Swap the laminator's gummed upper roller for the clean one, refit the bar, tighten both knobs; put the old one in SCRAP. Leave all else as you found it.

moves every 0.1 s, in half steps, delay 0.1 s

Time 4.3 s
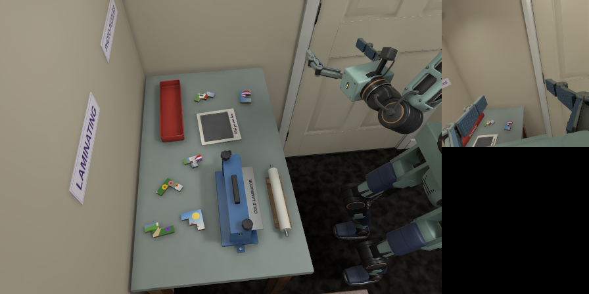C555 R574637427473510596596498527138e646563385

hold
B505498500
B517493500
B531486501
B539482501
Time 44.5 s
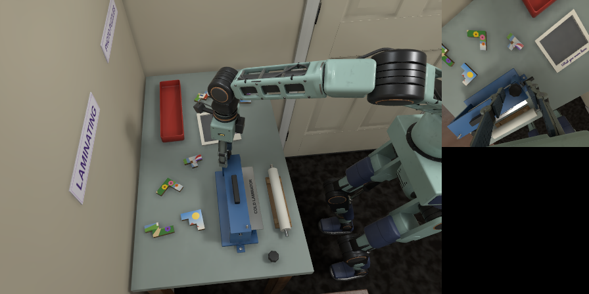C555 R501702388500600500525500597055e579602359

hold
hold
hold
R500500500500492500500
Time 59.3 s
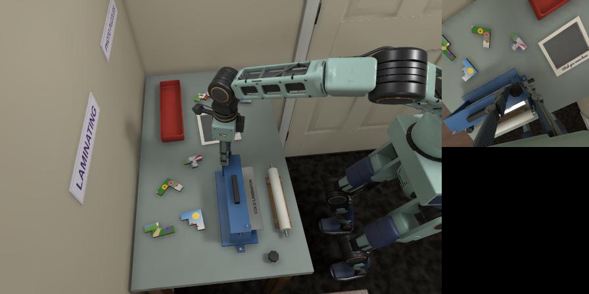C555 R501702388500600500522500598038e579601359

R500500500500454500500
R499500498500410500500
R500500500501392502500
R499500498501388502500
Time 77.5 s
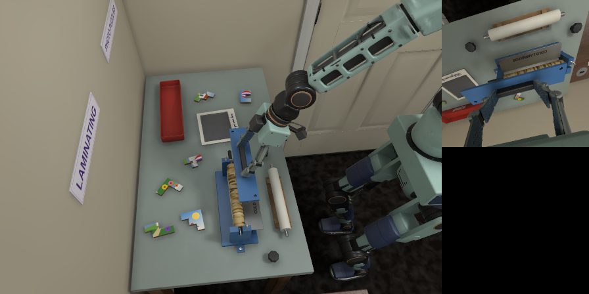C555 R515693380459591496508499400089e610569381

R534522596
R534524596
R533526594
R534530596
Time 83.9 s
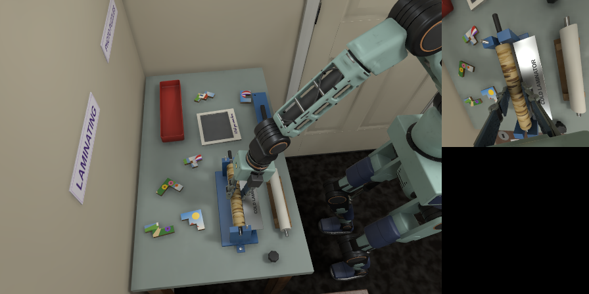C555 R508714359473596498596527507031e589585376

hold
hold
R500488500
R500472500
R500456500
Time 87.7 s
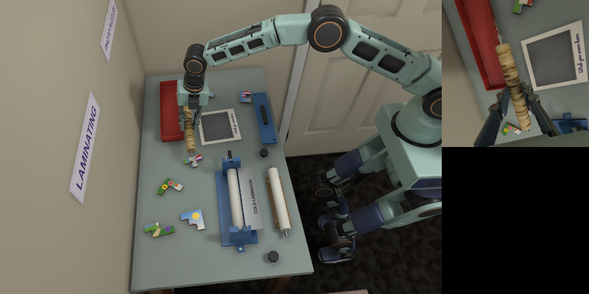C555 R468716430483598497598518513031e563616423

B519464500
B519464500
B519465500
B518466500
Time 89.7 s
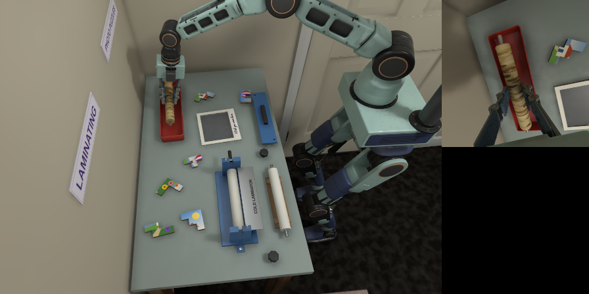C555 R448719463483599498598517511031e542616457

R501534497
R500528500
R500520500
R500510500
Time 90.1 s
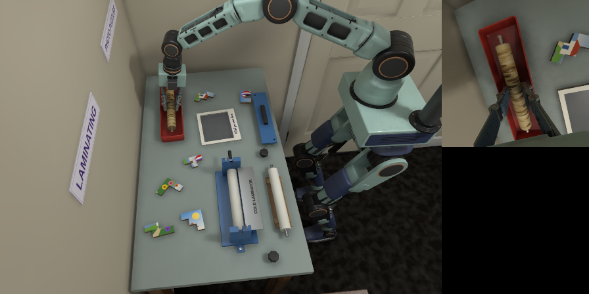C555 R449727462483599498598517511031e540620456

hold
hold
R500502500500500500510
R500500500500500500506
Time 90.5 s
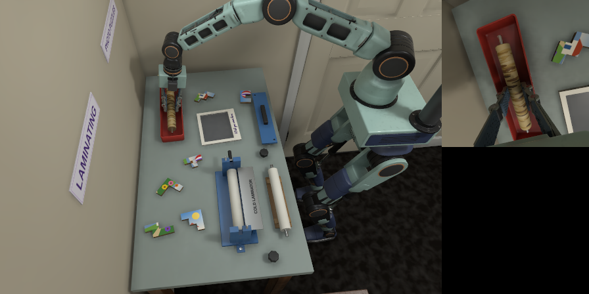C555 R449728462483599498598517511031e540621456

hold
hold
hold
hold
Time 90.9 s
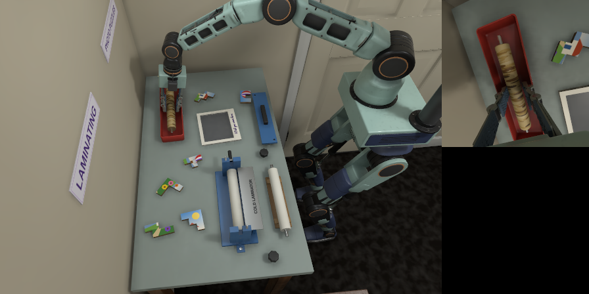C555 R449728462483599498598517511037e540621456

R504486500
R506470499
R507454501
R507446501
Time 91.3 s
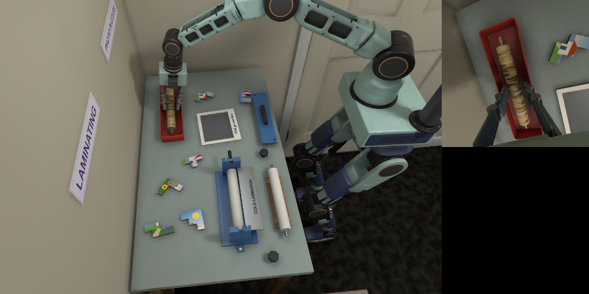C555 R449724462483598498598517511037e541618456

R507456501
R504474500
R500490500
R500498500
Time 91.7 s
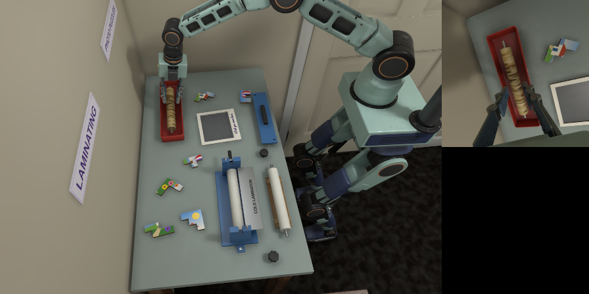C555 R450716463483598498598517511037e544612456

hold
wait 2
B498503500
B496508500
B493514500
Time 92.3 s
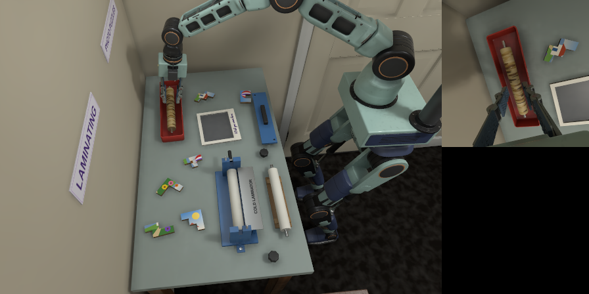C555 R451716462483599498598517511037e544612456

B490519500
B486524500
B484527500
B483530500
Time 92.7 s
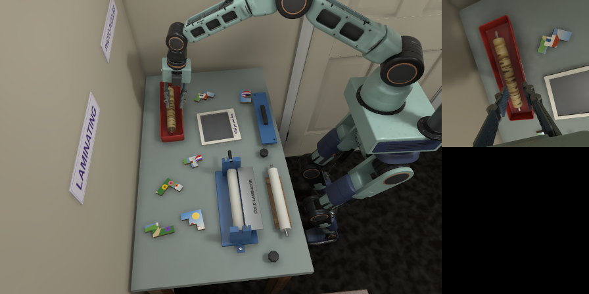C555 R455716454483599498598517511037e548612448

B482533500
B481535500
B481536500
B481536500
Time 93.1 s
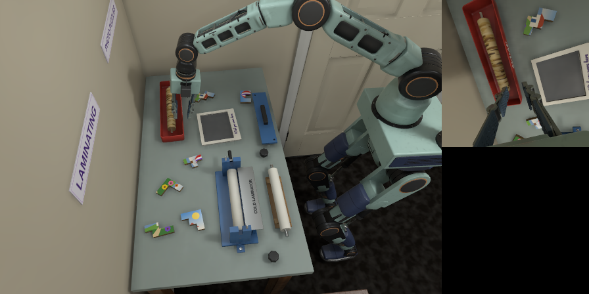C555 R464716440483599498598517511037e557612434

B481534500
B482532500
B484529500
B486526500
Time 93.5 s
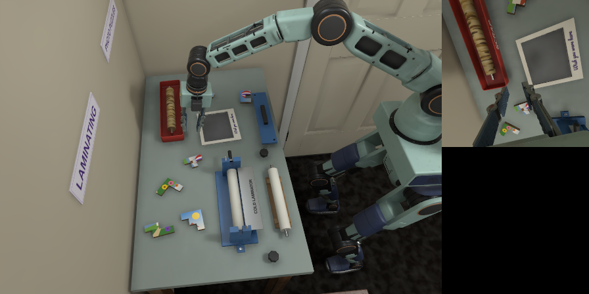C555 R473716425483599498598517511037e566612419

B488522500
B490517500
B493512500
B496507500
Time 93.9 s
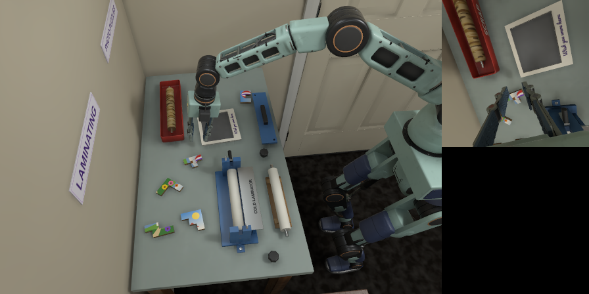C555 R478716415483599499598517511037e571612410

hold
hold
R502488499501500502507
R508472494500500504500
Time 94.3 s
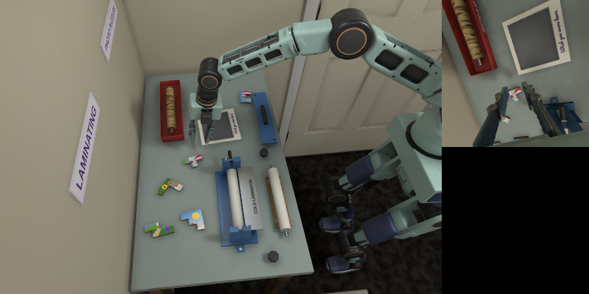C555 R479716414483599498598517511037e573612408

R529454481499500509500
R548446469501500513500
R564448456503502516500
R577458446502502519500
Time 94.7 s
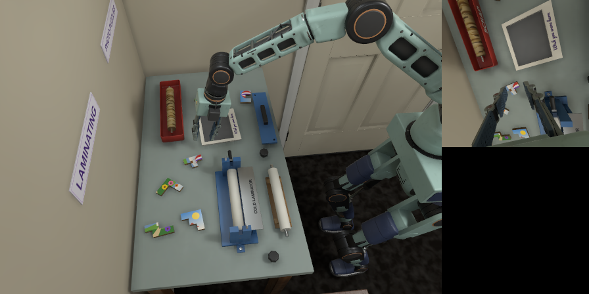C555 R485707410476597499597524511044e580598407

R581470446501500517500
R585478444502500514500
R585486444501502513500
R585492440499502509500
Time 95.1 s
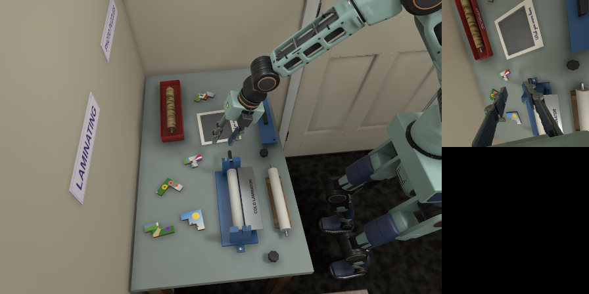C555 R502699398462593501592538510044e598578399

R584498443500500504500
R583502441
R585506440498500496500
R585512438498502494500
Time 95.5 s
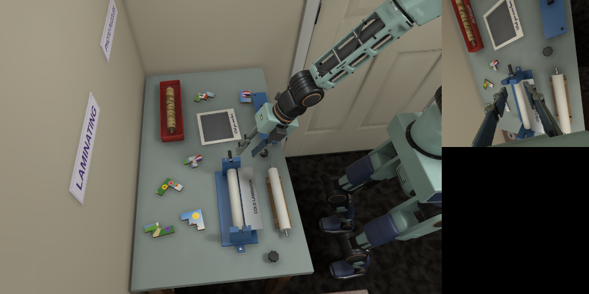C555 R521697385457590501590543510044e611569388

R583520439498502490500
R579528440497500488500
R570542444496500486500
R557552450498500486500
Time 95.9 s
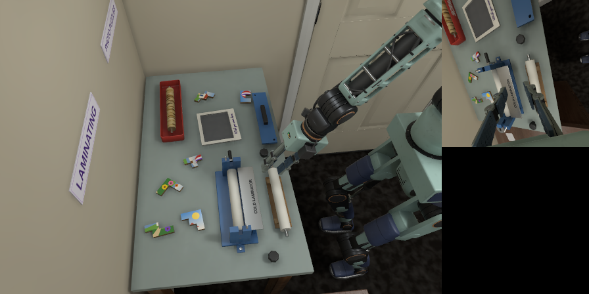C555 R539701372462592500592538508044e619566380

R536558461498500486500
R518556475497500488500
R504540490497500493500
R498524496498500494500
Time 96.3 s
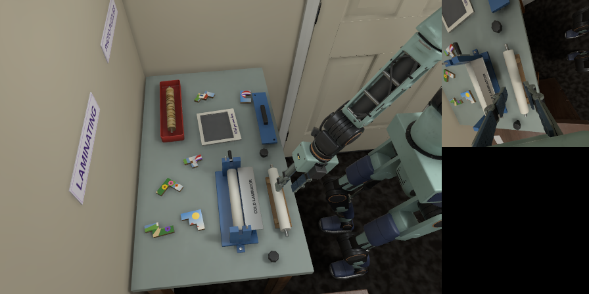C555 R547713363470596499595530507044e612569374

R497512499
hold
hold
hold
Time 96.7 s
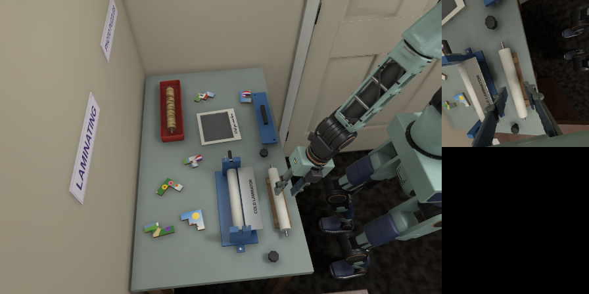C555 R547716363473596498596527507044e608571375

hold
R495512498
R488524497
R485534495
R486540497503500501500
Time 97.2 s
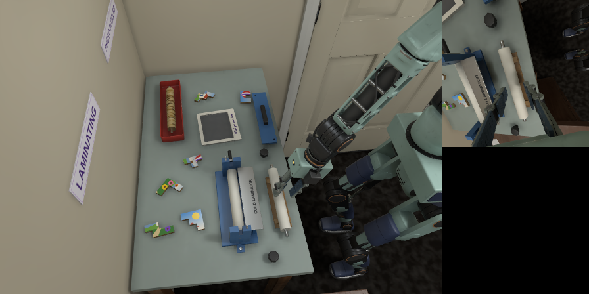C555 R546719363473596497596527507044e605573374

R489532500
R494522501
hold
hold
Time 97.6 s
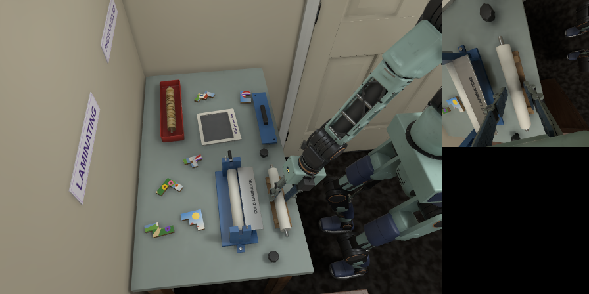C555 R544726362472596499596528507044e599578369

R499500498
R500500500500500500477
hold
R500500500
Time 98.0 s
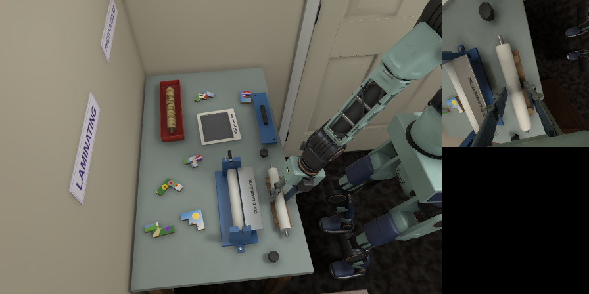C555 R544726362472596499596528507044e599578369

hold
hold
hold
hold
hold
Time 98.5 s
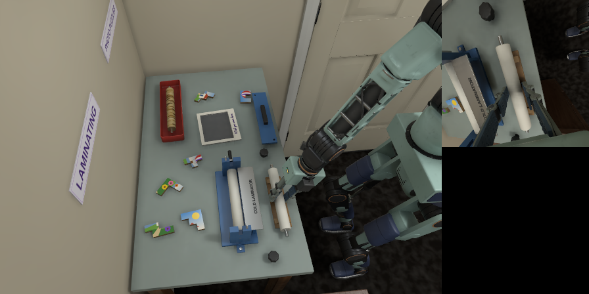C555 R544726362472596499596528507032e599578369

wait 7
R502500499
hold
hold
R502488499
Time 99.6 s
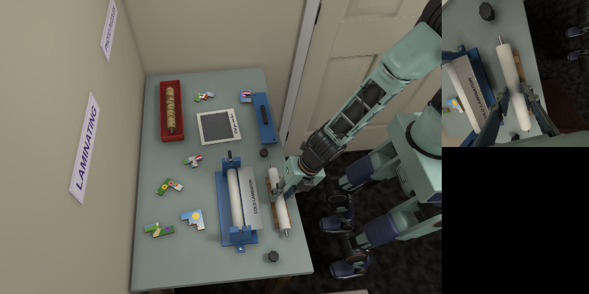C555 R544726362472596499596528507031e599578369

R499474498
R487452499
R473436498
R455428497
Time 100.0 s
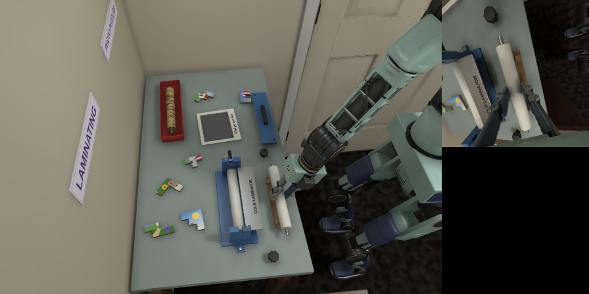C555 R543721362472596499596528508031e603575372

R442428496497500499500e514488533
R431434497
R426438495
R423444493500500500500
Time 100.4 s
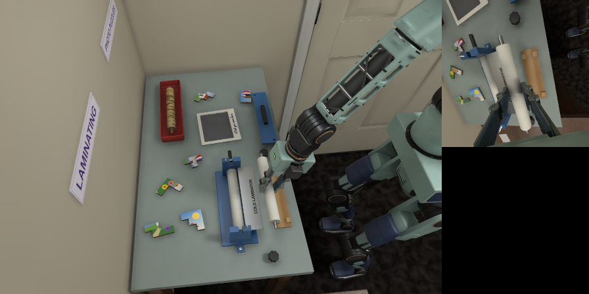C555 R531706361474596498596526507031e606572379

R426454495
R431466497
R445482497498500501500
R462502497
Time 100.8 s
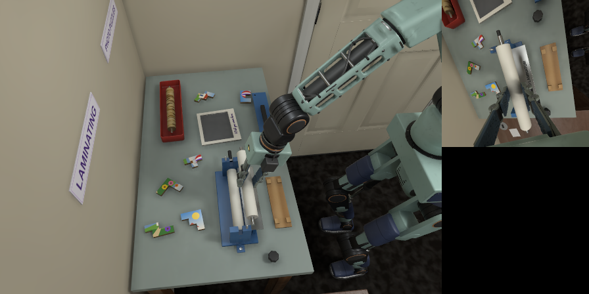C555 R515696360475597498596526507031e601575380

R480518498
R491520499
R498514501
R500508500
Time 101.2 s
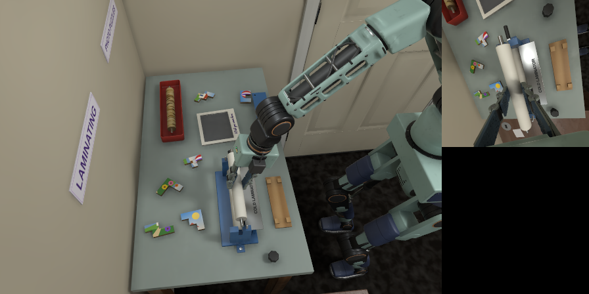C555 R509699360474597497596526507031e596579380

hold
hold
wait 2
R500500500
R500504500
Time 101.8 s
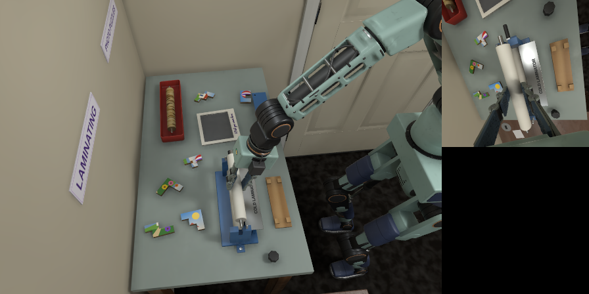C555 R509700360474597497596526507031e595579380

R499508498
R499508498
R500508500
R501508502
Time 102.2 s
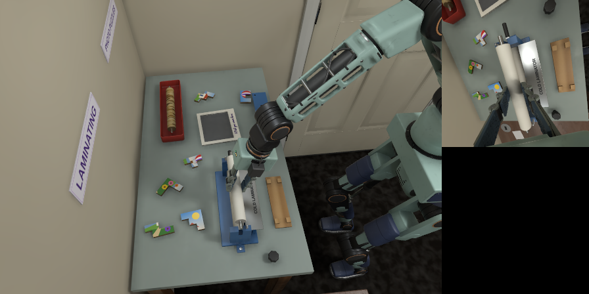C555 R508702360474597497596526507031e595580380

R503508501
R502508499
R500510500
R500510500
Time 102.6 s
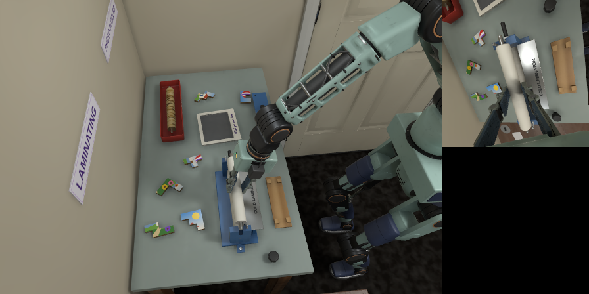C555 R509704360474597497596526507031e594581380

R500508500
R500508500
R500508500
R500508500
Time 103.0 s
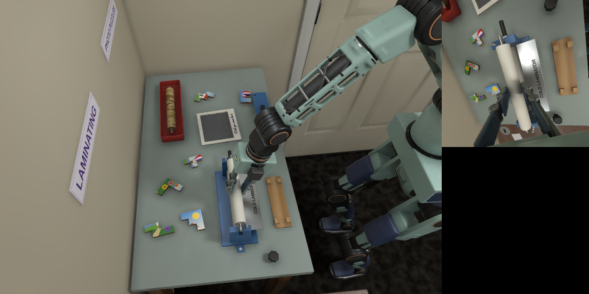C555 R508707360474597497596526507031e592582380

R502508499
R502510499
R500510500
R500508500
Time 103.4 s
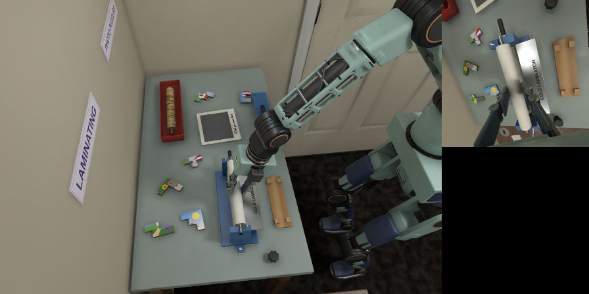C555 R509709360474597497596526507031e591583379

R500508500
R500508500
R500508500
R500508500
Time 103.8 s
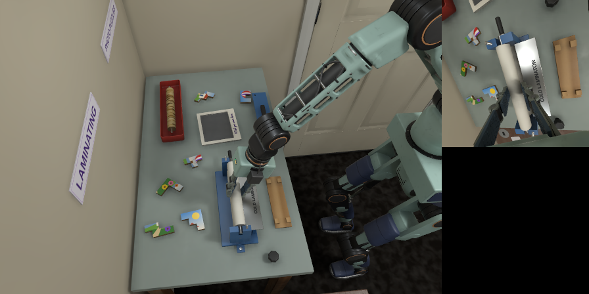C555 R508711360474597497596526507031e590584379

R502508499
R502510499
R500508500
R500508500
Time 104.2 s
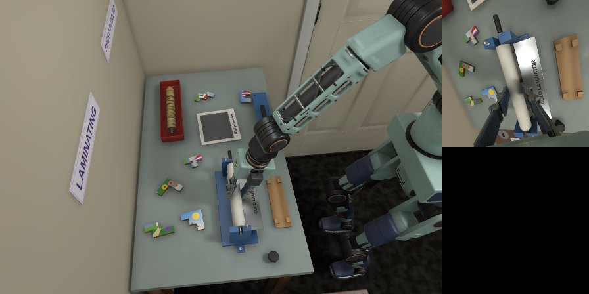C555 R509714360474597497596526507031e589585379

R500506500
hold
hold
R500502500497500499513
